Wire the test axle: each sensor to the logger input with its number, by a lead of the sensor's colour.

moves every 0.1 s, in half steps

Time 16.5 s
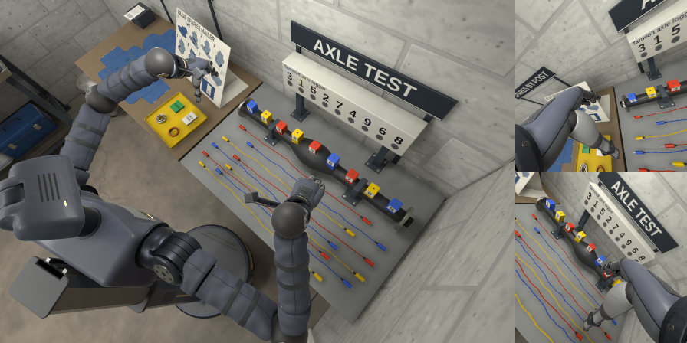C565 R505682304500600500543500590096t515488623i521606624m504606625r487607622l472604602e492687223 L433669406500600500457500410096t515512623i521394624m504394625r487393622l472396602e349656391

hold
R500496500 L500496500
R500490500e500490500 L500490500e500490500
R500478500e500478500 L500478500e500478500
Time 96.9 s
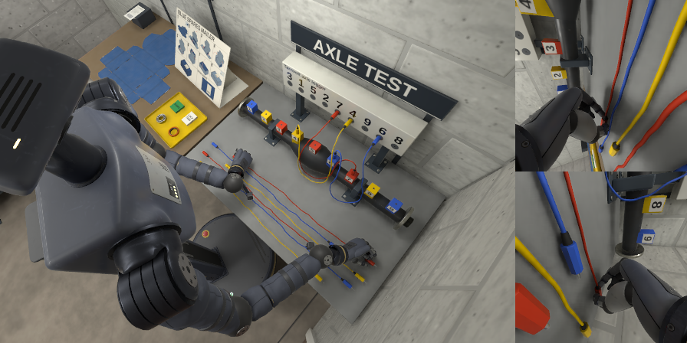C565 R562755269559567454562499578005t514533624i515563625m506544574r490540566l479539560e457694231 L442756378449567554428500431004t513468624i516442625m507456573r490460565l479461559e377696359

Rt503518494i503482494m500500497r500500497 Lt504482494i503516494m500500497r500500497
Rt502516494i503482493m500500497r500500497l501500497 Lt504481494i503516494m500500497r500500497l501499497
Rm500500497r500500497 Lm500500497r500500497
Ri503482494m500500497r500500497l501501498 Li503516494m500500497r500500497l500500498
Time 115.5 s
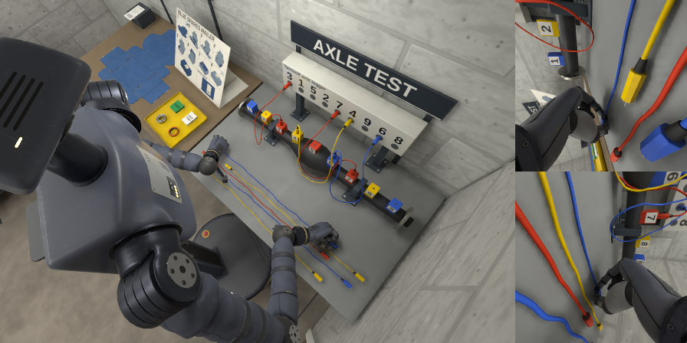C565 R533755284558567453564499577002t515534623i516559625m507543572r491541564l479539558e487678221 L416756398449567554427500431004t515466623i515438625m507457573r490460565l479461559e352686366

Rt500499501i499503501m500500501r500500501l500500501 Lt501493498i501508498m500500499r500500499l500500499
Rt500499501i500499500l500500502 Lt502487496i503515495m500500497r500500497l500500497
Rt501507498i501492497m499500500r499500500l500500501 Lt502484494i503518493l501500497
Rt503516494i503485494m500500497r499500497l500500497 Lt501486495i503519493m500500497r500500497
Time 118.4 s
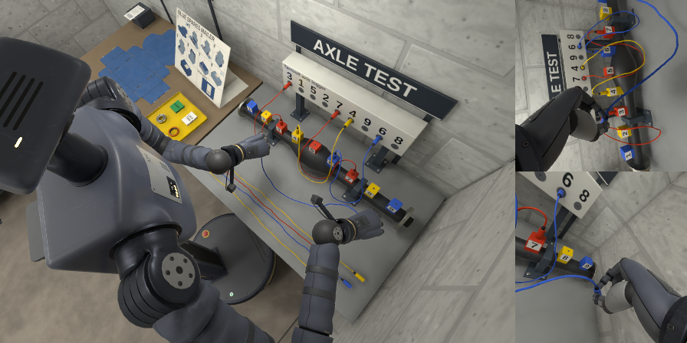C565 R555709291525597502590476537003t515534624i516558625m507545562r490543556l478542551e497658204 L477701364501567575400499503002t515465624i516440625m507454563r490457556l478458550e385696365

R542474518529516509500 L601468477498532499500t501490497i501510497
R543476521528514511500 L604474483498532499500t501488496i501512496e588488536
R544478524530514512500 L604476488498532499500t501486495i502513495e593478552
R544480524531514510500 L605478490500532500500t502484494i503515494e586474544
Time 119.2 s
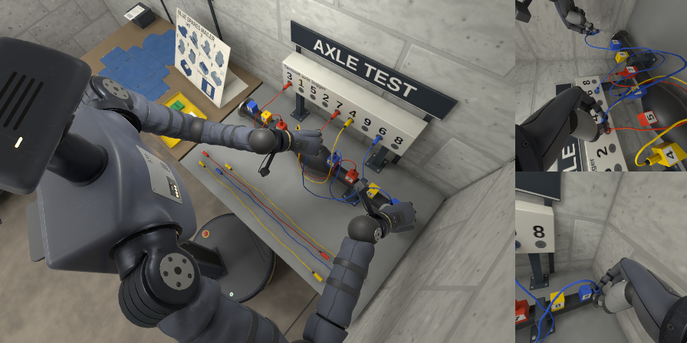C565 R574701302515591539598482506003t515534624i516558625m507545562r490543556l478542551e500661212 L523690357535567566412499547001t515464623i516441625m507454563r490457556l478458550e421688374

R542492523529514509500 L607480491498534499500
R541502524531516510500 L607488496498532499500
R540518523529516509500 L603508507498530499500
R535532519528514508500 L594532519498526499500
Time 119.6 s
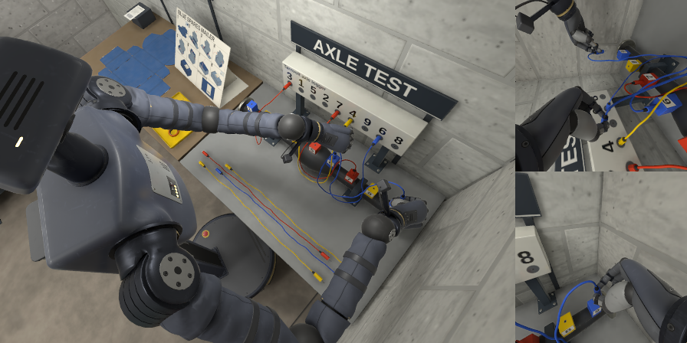C565 R582702307514581556599489492003t515534624i516558625m507545562r490543556l478542551e501665218 L546689357548567556425499566001t515464624i516441625m507454563r490457556l478458550e435679378

R524550515523512508500t501509497e494524528 L573552530498520499500
R515558510517510507500t501508498 L550562534498514499500
R506554506512506504500 L529556531498508499500
R501540503508504502500 L516542525
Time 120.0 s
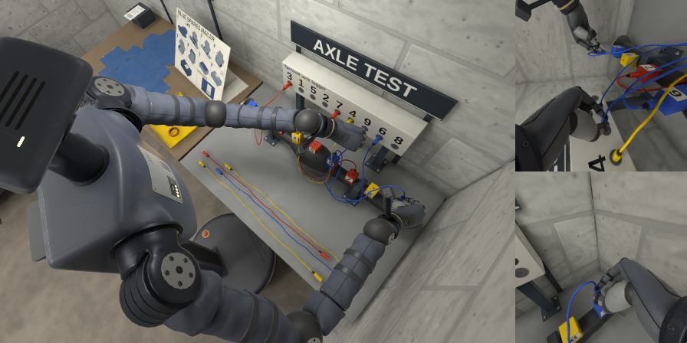C565 R585713310514575565599495485003t515534624i516559625m507545562r490543556l478542551e499670224 L556700363554567551431500572001t515464624i516441625m507454563r490457556l478458550e440674380

R500522500 L507524513500502500500t501486495i502513495
Lt501492497i501508497
Lt501494498i501506498
hold
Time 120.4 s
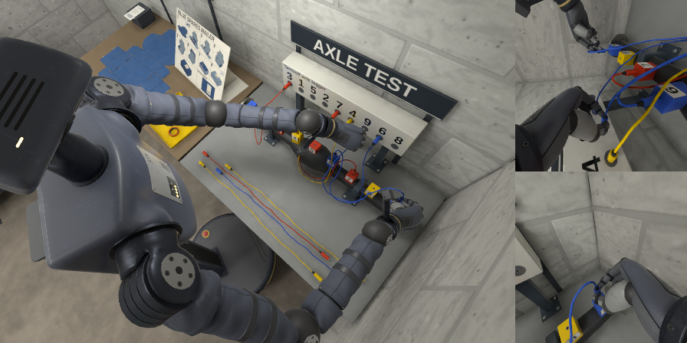C565 R586715310514574566599495485003t515534624i516559625m507545562r490543556l478542551e498671225 L557702364554567551432500573002t515465623i516441625m507454563r490457556l478458550e440674380

hold
hold
hold
hold
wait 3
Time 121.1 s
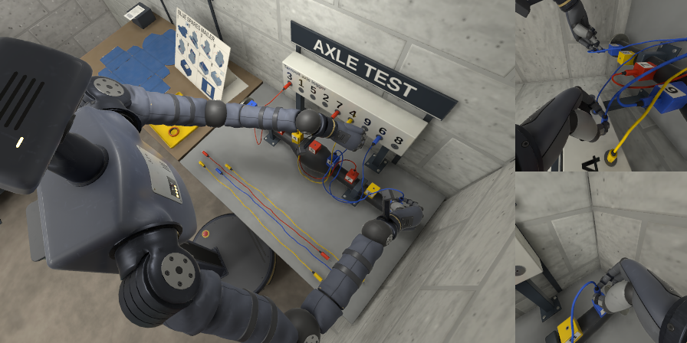C565 R585715310514574565599495485003t515534624i516559625m507545562r490543556l478542551e498671225 L557702364554567551431500573002t515465624i516441625m507454563r490457556l478458550e440674380

R499502497503500504500 L498496504
R500504496504500505500 L500494509
R500506496 L502494510
R498506499502500501500 L503498506
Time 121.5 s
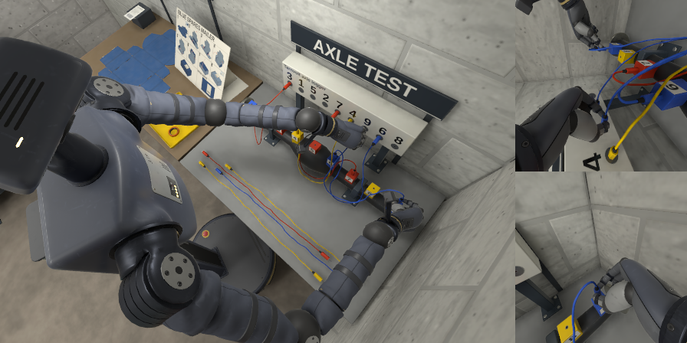C565 R586716309513573567599497484003t515534624i516559625m507545562r490543556l478542551e498671225 L557702365554567551432500573002t515465623i516441625m507454563r490457556l478458550e440673381

R500508500 L504500505
R500506500 L504500505
R500506500 L504498505
R497506501 L504498505
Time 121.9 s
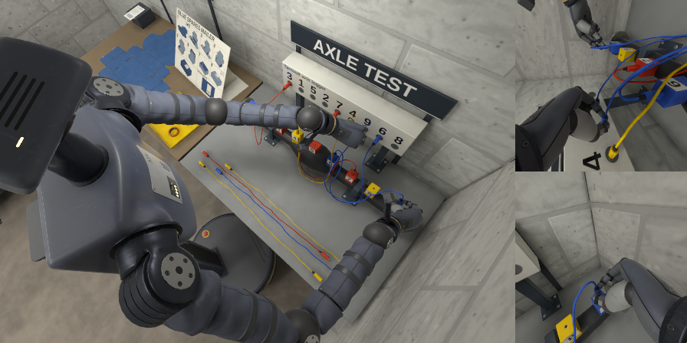C565 R586717309512573567599498484003t515534624i516559625m507545562r490543556l478542551e498671225 L558702366554567551431500573002t515465623i516441625m507454563r490457556l478458550e441673381

hold
R500502500
hold
hold
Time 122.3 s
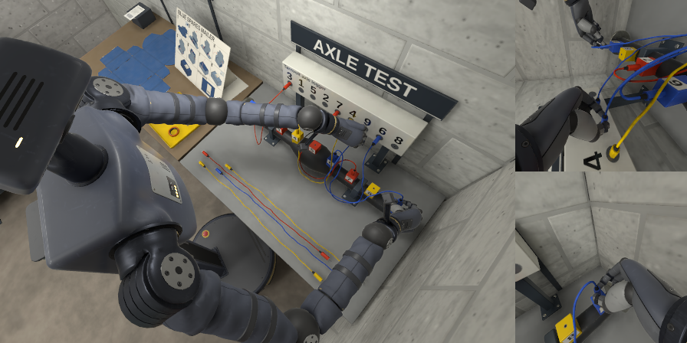C565 R585718309512573567599498484003t515534624i516559625m507545562r490543556l478542551e498671225 L558701366554567551432500573002t516465623i516441625m507454563r490457556l478458550e441673381

R500506500499500502500t501509497 L504502505t500492498
R500512500 L507504508i501507498
R501516503 L510504510
R501518503499500502500t502511497i502490497 L510504512t500489496i501510497
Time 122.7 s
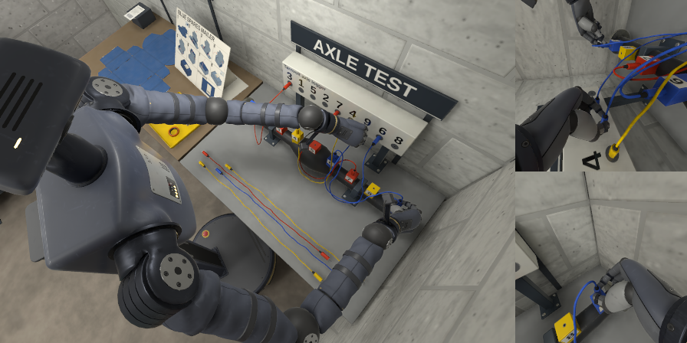C565 R585719309512573567599498484002t515534624i516559625m507545562r490543556l478542551e498672226 L559702367554567551431500573002t516465624i516440625m507454563r490457556l478458550e442672381

R501514503t501513496i502487496 L509502509t500487496i502512496
Rt501516495i502485495 Lt500485495i502515495
Rt500517493i502483493 Lt501484494i503517494
Rt500519493i503481492 Lt501482493i504519493
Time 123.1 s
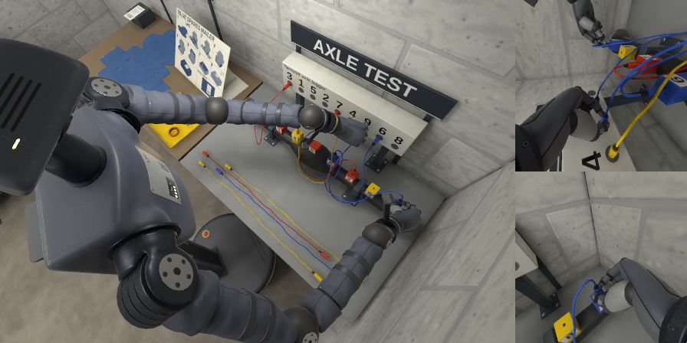C565 R585720309512573567599498484001t517535624i516559625m507545562r490543556l478542551e498672227 L559702367554567551432500573001t516464623i516441625m507454563r490457556l478458550e442671381

Rt501520492i504480491 Lt501481492i504520492
hold
hold
L504502505
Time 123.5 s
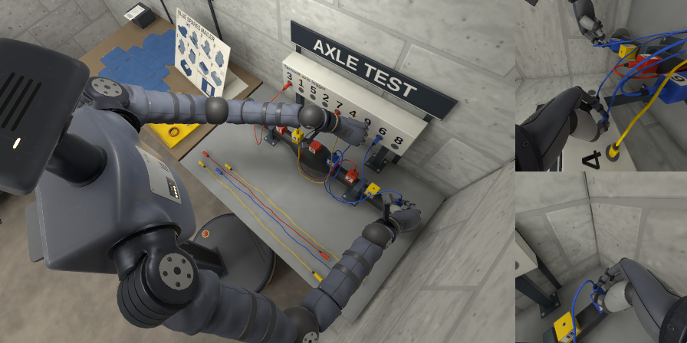C565 R585720309512573567599499484001t517535624i519558625m507545562r490543556l478542551e498672227 L559702368554567551431500573001t516463623i519440625m507454563r490457556l478458550e442671381

hold
hold
R502500501t500516494i499483493 L505500507
R500494500501500498500t500506498i499494498 L507496508501498498500t502476490i501526488
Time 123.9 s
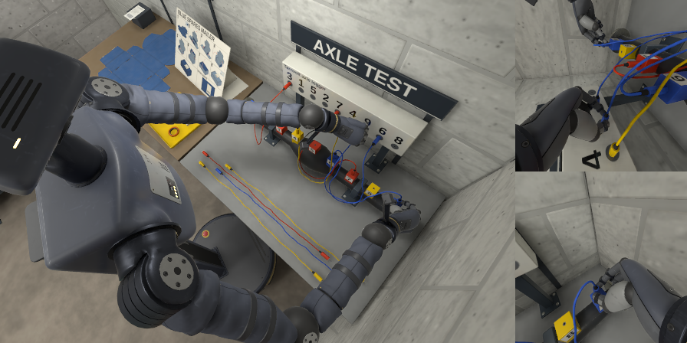C565 R585720309511573567599499484002t516535624i517558625m507545562r490543556l478542551e498672226 L559702368554567551431500573001t516463623i519440625m507454563r490457556l478458550e442671381

R502488501t501499500i501501500 L509496514t502475489i501527487
R503482504497500496500t502498500i503502500 L511500517t502474488i502528486
R503478506497500494500i502502500 L511500522
R501484507t501499500 L509502521
